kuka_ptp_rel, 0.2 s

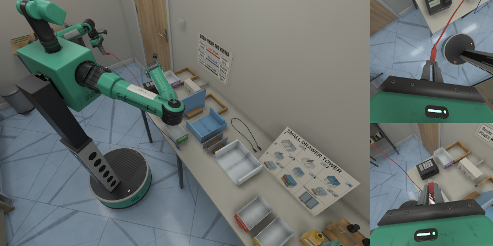R joints 29 81 -41 139 -117 45 20, 464 -254 370, 54 46 -71, 65 -76 0, 13. L joints 53 57 -47 126 -100 99 -3, 472 256 373, 8 -16 -98, -89 -45 0, 7. Torso joints 877. Base. Camera -352 -1015 1190, 53 35 -77, 53 -85 -2

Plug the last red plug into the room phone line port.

R: PTP_REL {A1 0.35, A2 -0.81, A3 0.07, A4 0.36, A5 -0.64, A6 1.19, A7 0.65}
R: GRIP(0.0)
L: PTP_REL {A1 -0.39, A2 0.73, A3 0.29, A4 0.02, A5 0.23, A6 -0.52, A7 -0.59}
L: GRIP(0.0)
SET_base({forward 0.0, left -0.4, turn_left -0.04})
